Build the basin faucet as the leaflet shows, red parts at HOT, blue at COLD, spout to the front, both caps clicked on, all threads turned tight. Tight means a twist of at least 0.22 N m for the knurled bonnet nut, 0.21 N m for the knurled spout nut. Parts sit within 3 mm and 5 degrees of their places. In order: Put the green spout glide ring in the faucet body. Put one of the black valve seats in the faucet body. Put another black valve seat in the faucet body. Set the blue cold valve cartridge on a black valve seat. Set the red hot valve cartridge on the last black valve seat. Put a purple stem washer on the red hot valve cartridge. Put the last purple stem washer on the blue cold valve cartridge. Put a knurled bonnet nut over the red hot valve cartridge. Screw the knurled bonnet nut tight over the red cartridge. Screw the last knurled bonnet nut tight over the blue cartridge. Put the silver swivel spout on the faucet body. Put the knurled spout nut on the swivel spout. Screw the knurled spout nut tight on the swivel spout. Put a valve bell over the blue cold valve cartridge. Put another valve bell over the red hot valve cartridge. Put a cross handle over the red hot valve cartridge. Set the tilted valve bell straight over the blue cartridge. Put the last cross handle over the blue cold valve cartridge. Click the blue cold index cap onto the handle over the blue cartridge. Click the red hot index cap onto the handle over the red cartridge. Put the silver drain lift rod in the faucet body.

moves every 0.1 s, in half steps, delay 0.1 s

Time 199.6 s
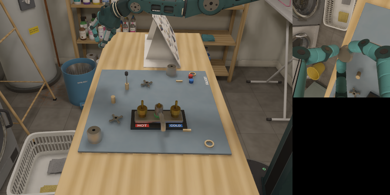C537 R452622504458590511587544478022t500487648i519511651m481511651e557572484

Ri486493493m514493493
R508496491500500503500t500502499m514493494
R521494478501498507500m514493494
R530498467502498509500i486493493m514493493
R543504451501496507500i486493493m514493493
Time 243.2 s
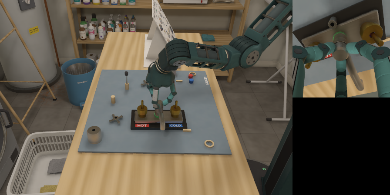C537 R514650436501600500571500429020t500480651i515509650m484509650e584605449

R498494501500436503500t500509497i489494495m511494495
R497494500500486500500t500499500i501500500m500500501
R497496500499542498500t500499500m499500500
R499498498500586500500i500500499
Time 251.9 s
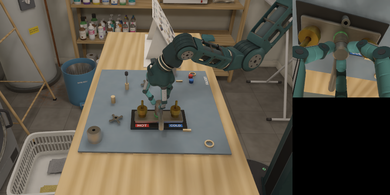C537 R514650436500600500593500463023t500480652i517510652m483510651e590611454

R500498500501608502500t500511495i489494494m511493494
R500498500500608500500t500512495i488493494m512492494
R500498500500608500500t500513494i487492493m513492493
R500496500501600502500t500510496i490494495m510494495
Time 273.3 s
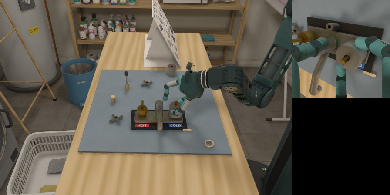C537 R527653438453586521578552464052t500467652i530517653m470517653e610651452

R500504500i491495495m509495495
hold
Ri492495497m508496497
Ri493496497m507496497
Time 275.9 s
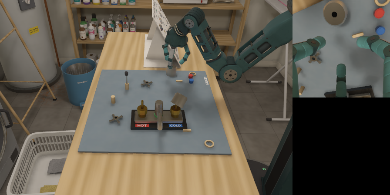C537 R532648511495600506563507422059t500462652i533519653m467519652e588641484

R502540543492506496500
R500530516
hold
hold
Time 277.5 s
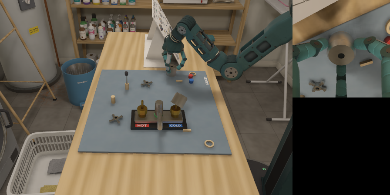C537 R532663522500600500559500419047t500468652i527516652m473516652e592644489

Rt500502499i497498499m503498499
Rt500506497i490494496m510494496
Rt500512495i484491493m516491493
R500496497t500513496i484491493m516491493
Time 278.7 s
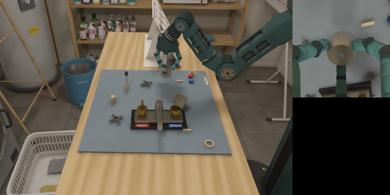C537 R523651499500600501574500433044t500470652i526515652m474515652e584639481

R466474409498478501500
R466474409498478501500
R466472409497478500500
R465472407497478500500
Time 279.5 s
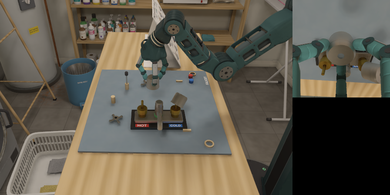C537 R507639458501600500592500461044t500470652i526515652m474515652e572627462

R466474412498482501500
R468478417498484501500
R477494438498488501500
R486510462
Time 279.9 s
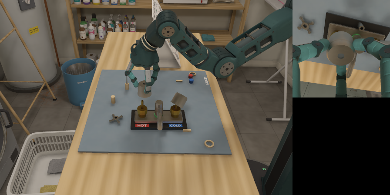C537 R499635438500600500596499474044t500470652i526515652m474515652e567616450

R494510484498498501500
R499504496
hold
hold
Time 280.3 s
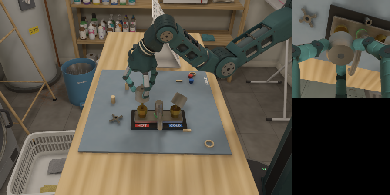C537 R498636436500600499597500475044t500470652i526515652m474515652e567616449

R500512503
R498526504
R498532504
R498532501
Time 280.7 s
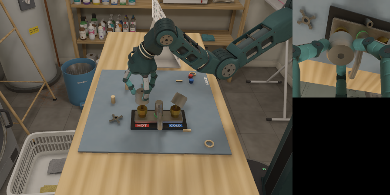C537 R498640436500600499597500475044t500470652i526515652m474515652e568617450

R500534500
R500530500
R502526499
R500522500
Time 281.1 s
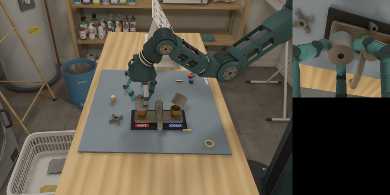C537 R498647436500600499597500475044t500470652i526515652m474515652e570621451

R500524500
R501528502
R500530500
R500528500t500509497i488494495m512493495
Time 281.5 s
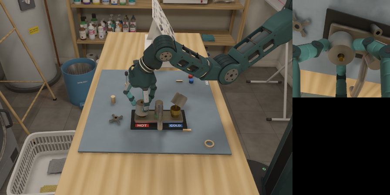C537 R498653436500600499597500475044t500470652i526515652m474515652e572623451

R500520500t500503499i496498499m504498499
R500510500t500499500i501500500m499500500
R500502500t500499500i501501500m499501500
Rt500498500i501501500m499501500
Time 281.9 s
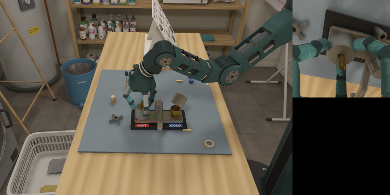C537 R498656436500600499597500475047t500468652i527516652m472516652e573625451

Rt500498500i502501500m499501500
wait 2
Rt500499500i501501500m499501500
R500496500
R500476500t500499500i501501500m498501500
R500454500
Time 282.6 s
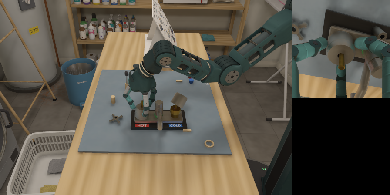C537 R498656436500600499597500475052t500465652i530517652m470517652e573625451

R500442500
R496442501501500502500
R473468502503500510500
R448498499505500519500t500498500i502501500m499501500
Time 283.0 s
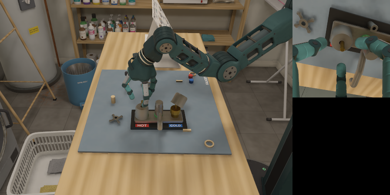C537 R497644436498600500597502474054t500465652i530517652m469518652e570620450

R429528499508500525500
R418544498509500529500
R416552499507500530500
R422552500506500529500
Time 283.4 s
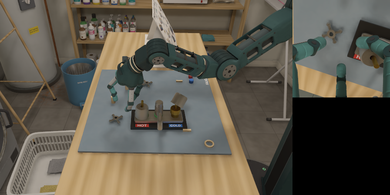C537 R480651436480598505595521475057t500463652i532518652m468518652e568618449

R446548501505500525500
R469540500504500517500
R487526500
hold
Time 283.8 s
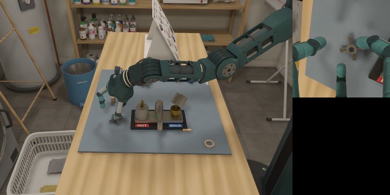C537 R470660436466594509591535476057t500463652i532518652m468518652e568616449

hold
hold
R498508501500494500500
R498514501501490502500
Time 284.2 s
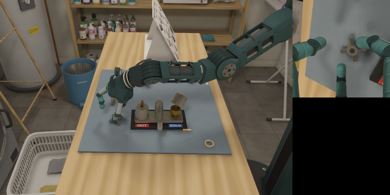C537 R470660436465593509590536477057t500463652i532518652m468518652e568617449

R501514502
R500512500
R500516500
R500520500t500502500i498499500m502499500
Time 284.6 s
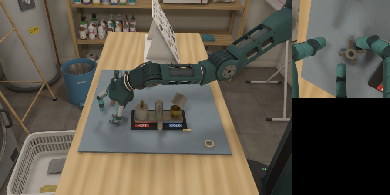C537 R469664437464593508591536480057t500463652i532518652m468518652e568618450

R502516499t500508500i493496500m507496500
R502506499t500511500i490494500m510494500
R504502499t500511500i490494500m510494500
Rt500511500i490494500m510494500
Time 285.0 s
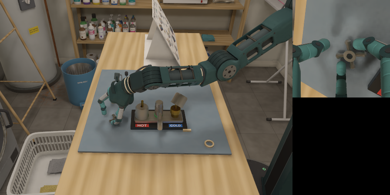C537 R470666437464593508591536480041t500472652i525515652m475514652e569619450

R504500499t500502500i497498499m503498499
Rt500505498i493496497m507496497
R504502499t500503500i497498500m503498500
Rt500502500i498499500m502499500
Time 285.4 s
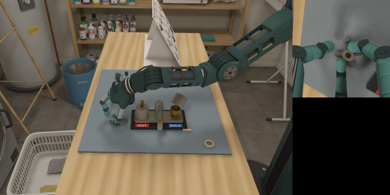C537 R470666436464593508591537480025t500479651i518510651m482510651e569620450

R504502499t500503499i495497498m505497498
R504504499t500506497i491495495m509495495
hold
hold
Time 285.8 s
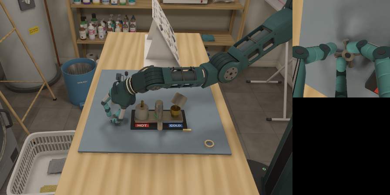C537 R471667436464593508591537480019t500484650i517510651m484509651e570621450

hold
hold
R501480502500504500500
R504456502500510500500
R513434500500520500500t500501500i494496498m506496498
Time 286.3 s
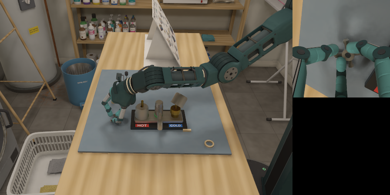C537 R472665436465593508591536479014t500486649i514508650m486508650e570621450

R527424501500528500500
R544426500500532500500t500495504i507504505m493504505
R555430501500532500500t500496503i505503504m495503504
R562434500499532498500t500500501i500500501m500500501
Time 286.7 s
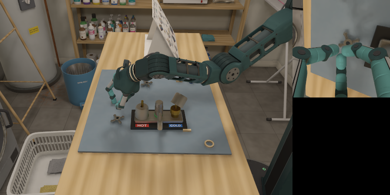C537 R477650437466593514585536462007t500486650i509505649m491505649e571619446

R565438503500534497500t500498501i503502502m497502502
R567454502502532499500
R564474502502530499500
R541506502500522497500
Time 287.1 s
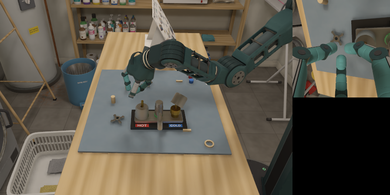C537 R491637437471593521574536443016t500483652i514508652m486508652e574620441

R516526500500514497500
R503524500502508499500
hold
hold
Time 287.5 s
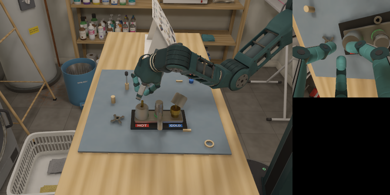C537 R497640437474593525566536434020t500482652i516509653m485509653e576622439

hold
R484492500500490500500t500498500i502501500m498501500
R466490500500482500500t500492500i507504500m493504500
R449510501500474500500t500487500i512507500m488507500
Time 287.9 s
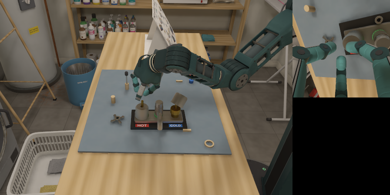C537 R496639437473593524568536436020t500481653i516509653m484509653e575621440

R436534498500468500500t500484500i514508500m485508500
R432548499500464500500
R433552498498464501500
R439556499498466501500
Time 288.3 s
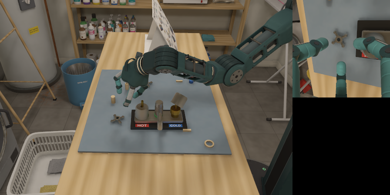C537 R483645437470594518581535453052t500465653i529517653m471517653e572619443

R448558499498466501500
R466554500498474501500
R484544500500484503500
R496526498500492503500
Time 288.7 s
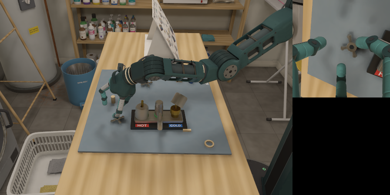C537 R472657436467594510590535473057t500463653i531518653m468518653e568617448

hold
hold
hold
R500506503500498500500
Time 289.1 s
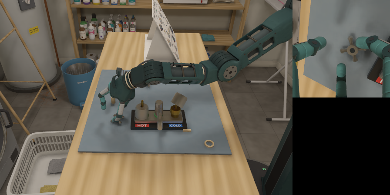C537 R471660436465593509590536476057t500463653i531518653m468518653e569619449

R500512503
R500512503
R500512503
R500516500
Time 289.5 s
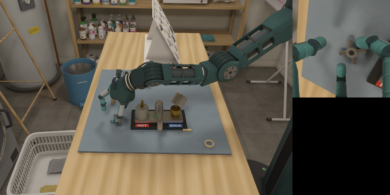C537 R471663437465593509590536477057t500463653i531518653m468518653e569619449

R502522499t500503500i497498500m503498500
R502516499t500509500i492495500m508495500
R503506500t500512500i489494500m511494500
R503502500t500512500i489494500m511494500
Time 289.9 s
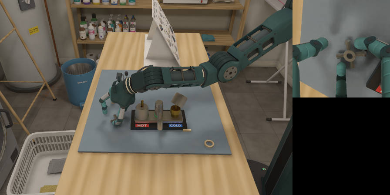C537 R471666436465593509590536477046t500469653i527516653m472516653e570620449

R504502499t500506500i495497500m505497500
Rt500504498i494496497m506496497
R504500499t500502500i497498500m503498500
Rt500501500i498499500m502499500
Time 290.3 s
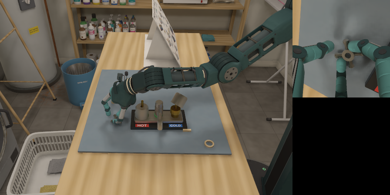C537 R472666436465593509590536477027t500478652i518511652m481511652e570620449

R504500499t500504499i495497498m505497498
R504502499t500507497i491495495m509495495
Rt500507497i490494495m510494495
hold
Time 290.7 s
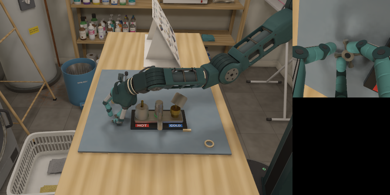C537 R473667436465593509590536477020t500483650i517510651m483510651e571621449

hold
R500500500
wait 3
R502474499500506500500
R503444500500514500500
R510418500500524500500
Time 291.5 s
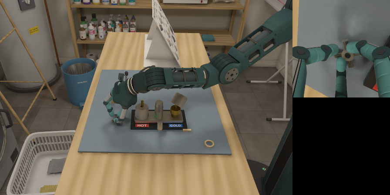C537 R473665436465593509590536475018t500486649i516509651m483510651e571621449

R523408499500534500500
R544410500500538500500
R567422502500538500500
R583440503499536498500
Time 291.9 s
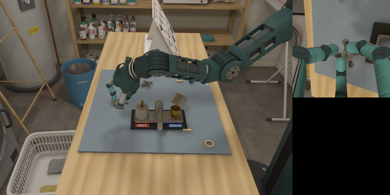C537 R478646436468593516582536456018t500486649i516509651m483510651e570617444

R588458502500534497500
R565490503502528499500
R538518502502518499500
R517522502500510497500
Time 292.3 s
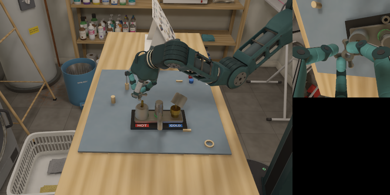C537 R495637437472593523569536437018t500486649i516509651m483510651e574621440

hold
hold
hold
hold
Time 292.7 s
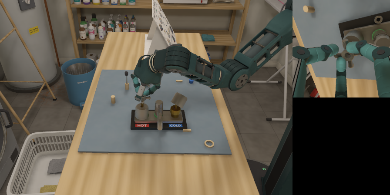C537 R497640437474594524566535434018t500486649i516509651m483510651e576622440

hold
hold
hold
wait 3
R500502503504502505500
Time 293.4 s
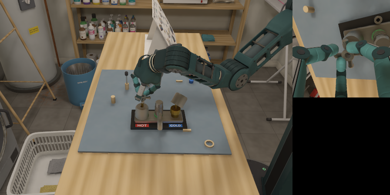C537 R497640437474594524566535434018t500486649i516509651m483510651e575622440

R498506507505504506500
R498508504
R498508501501502502500
R500512500
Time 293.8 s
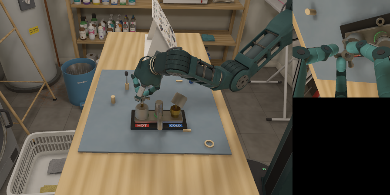C537 R496641438472592527564539434018t500486649i516509651m483510651e576623440

R502518499
R502528499
R500536500
R500528500t500497501i495497497m506497497
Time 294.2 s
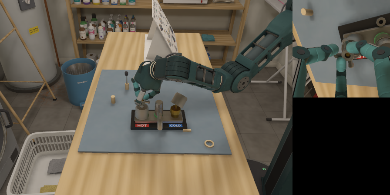C537 R497646438472592527564539433018t500486649i516509651m483510651e577624440

R500512500t500493503i501500500m500500499
R498502501t500490503i505503501m496502501
Ri505503501m495503501
R498498501
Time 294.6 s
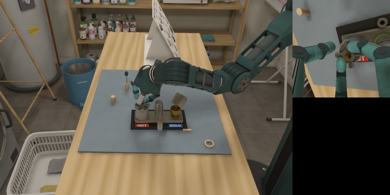C537 R496649438472592527564539433027t500478652i519511652m481511652e578625441

hold
hold
hold
R501474502
R501452507499502498500
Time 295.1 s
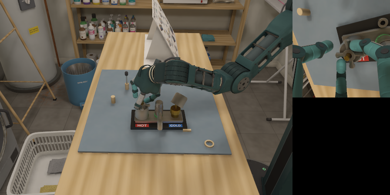C537 R496649438472592527564539433033t500476652i522513652m478513652e578625441

R504460536495510497500i499500500
R511486569491518492500t500497500i502501500m498501500
R513508593485524489500
R514524605484528487500
